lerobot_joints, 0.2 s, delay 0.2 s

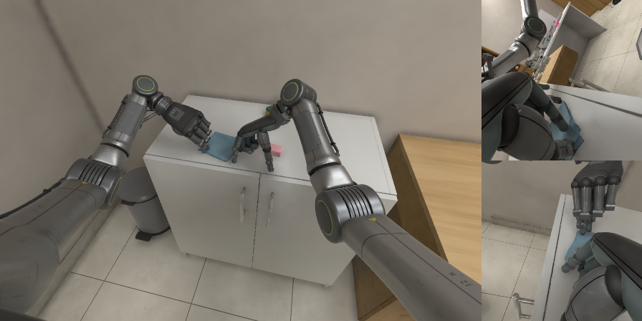R joints 60 -9 54 41 -101 -37, 664 108 22, -35 -1 -94, 20 98 -8, 76, tips 18 -13 147, 19 110 151, 8 52 89, -12 48 79, -25 46 71. L joints 46 30 59 88 -107 -111, 708 278 23, 23 -44 -87, 53 80 -27, 3, tips 18 -40 148, 19 -70 149, 8 -52 89, -12 -48 79, -25 -47 70. Torso joints 630. Head 13 45. Camera 136 20 561, 69 15 -71, 22 -98 0
{"right_j1.pos": 60.3, "right_j2.pos": -8.9, "right_j3.pos": 54.1, "right_j4.pos": 41.1, "right_j5.pos": -101.2, "right_j6.pos": -36.9, "right_grip.pos": 67, "right_thumb_x.pos": 18.0, "right_thumb_y.pos": -12.8, "right_thumb_z.pos": 146.9, "right_index_x.pos": 19.0, "right_index_y.pos": 109.9, "right_index_z.pos": 151.0, "right_middle_x.pos": 7.6, "right_middle_y.pos": 52.2, "right_middle_z.pos": 89.0, "right_ring_x.pos": -12.0, "right_ring_y.pos": 47.6, "right_ring_z.pos": 79.0, "right_little_x.pos": -25.2, "right_little_y.pos": 46.1, "right_little_z.pos": 71.5, "left_j1.pos": 45.7, "left_j2.pos": 29.7, "left_j3.pos": 59.1, "left_j4.pos": 87.7, "left_j5.pos": -107.5, "left_j6.pos": -111.1, "left_grip.pos": 3, "left_thumb_x.pos": 18.2, "left_thumb_y.pos": -40.5, "left_thumb_z.pos": 147.8, "left_index_x.pos": 19.0, "left_index_y.pos": -70.5, "left_index_z.pos": 149.2, "left_middle_x.pos": 7.5, "left_middle_y.pos": -52.1, "left_middle_z.pos": 88.6, "left_ring_x.pos": -11.6, "left_ring_y.pos": -48.2, "left_ring_z.pos": 78.9, "left_little_x.pos": -25.3, "left_little_y.pos": -46.9, "left_little_z.pos": 70.4, "t1.pos": 629.7, "pan.pos": 12.6, "tilt.pos": 44.6}

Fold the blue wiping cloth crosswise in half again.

{"right_j1.pos": 61.7, "right_j2.pos": -9.3, "right_j3.pos": 51.2, "right_j4.pos": 40.3, "right_j5.pos": -99.7, "right_j6.pos": -37.1, "right_grip.pos": 67, "right_thumb_x.pos": 17.7, "right_thumb_y.pos": -12.6, "right_thumb_z.pos": 147.0, "right_index_x.pos": 17.5, "right_index_y.pos": 111.9, "right_index_z.pos": 150.3, "right_middle_x.pos": 7.7, "right_middle_y.pos": 52.1, "right_middle_z.pos": 88.9, "right_ring_x.pos": -12.1, "right_ring_y.pos": 48.0, "right_ring_z.pos": 79.3, "right_little_x.pos": -25.3, "right_little_y.pos": 46.3, "right_little_z.pos": 71.8, "left_j1.pos": 45.8, "left_j2.pos": 29.7, "left_j3.pos": 58.8, "left_j4.pos": 87.7, "left_j5.pos": -107.5, "left_j6.pos": -111.3, "left_grip.pos": 2, "left_thumb_x.pos": 18.0, "left_thumb_y.pos": -40.3, "left_thumb_z.pos": 147.9, "left_index_x.pos": 18.7, "left_index_y.pos": -70.8, "left_index_z.pos": 149.4, "left_middle_x.pos": 7.4, "left_middle_y.pos": -52.0, "left_middle_z.pos": 88.6, "left_ring_x.pos": -11.7, "left_ring_y.pos": -48.4, "left_ring_z.pos": 78.9, "left_little_x.pos": -24.9, "left_little_y.pos": -47.0, "left_little_z.pos": 70.0, "t1.pos": 629.4, "pan.pos": 12.6, "tilt.pos": 44.6}
